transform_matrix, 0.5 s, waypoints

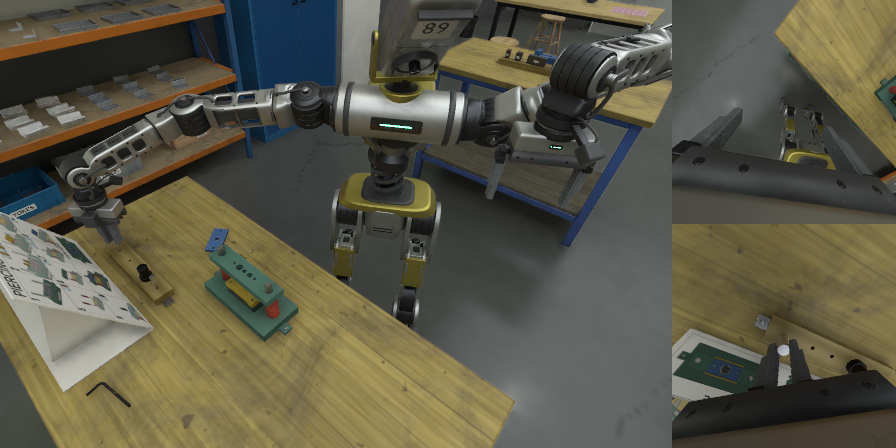R 321 -704 71, 0 0 -100, -14 99 0, 16. L 355 236 389, 0 0 -100, 0 -100 0, 110. Base. Camera 916 4 776, -73 -13 -67, -19 98 1
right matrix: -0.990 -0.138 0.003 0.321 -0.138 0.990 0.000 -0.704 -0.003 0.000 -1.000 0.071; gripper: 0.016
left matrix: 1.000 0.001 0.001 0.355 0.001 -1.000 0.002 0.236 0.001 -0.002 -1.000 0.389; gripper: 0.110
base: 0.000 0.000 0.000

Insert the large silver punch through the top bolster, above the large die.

right matrix: -0.377 -0.926 0.006 0.320 -0.926 0.377 0.001 -0.704 -0.003 -0.005 -1.000 0.078; gripper: 0.000
left matrix: 1.000 0.001 0.002 0.354 0.001 -1.000 0.000 0.238 0.002 0.000 -1.000 0.389
